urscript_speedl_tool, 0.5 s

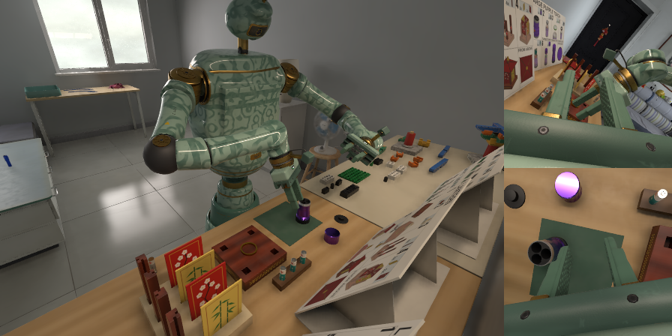R 138 407 597, 37 91 -17, -42 0 -91, 39. L 300 287 670, -64 -12 -76, -67 -41 62, 31. Base. Camera 533, 0 45 89, 100 -1 0

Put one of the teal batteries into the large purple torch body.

speedl(in_tool([0.039, 0.182, 0.068, -0.23, 0.04, 0.54]), a=5) # right
rq_move(183) # right
speedl(in_tool([-0.001, 0.000, -0.001, 0.00, 0.00, 0.00]), a=5) # left
rq_move(183) # left
set_base([0.000, 0.000, 0.000])
